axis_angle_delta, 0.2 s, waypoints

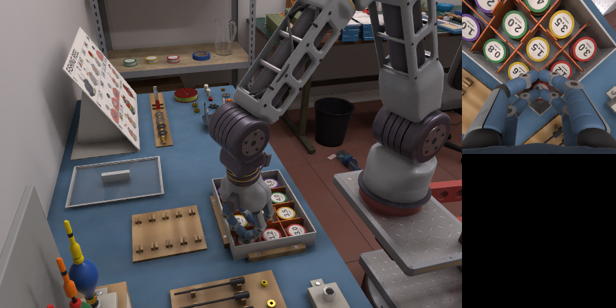R 731 94 43, -14 -14 -98, -70 71 -1, 0, tips 19 -7 146, 18 6 146, -18 7 146, -18 -6 146. Camera 903 634 583, -20 -82 -54, -97 24 0

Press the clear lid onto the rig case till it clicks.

position: 0.5 0.5 1.7; rotation: 0.73 -0.69 0.00 4.8; gripper: 1.3; thumb: 0.0 -1.1 0.0; index: 0.0 1.2 0.0; middle: 0.0 1.2 0.0; ring: 0.0 -1.3 0.0
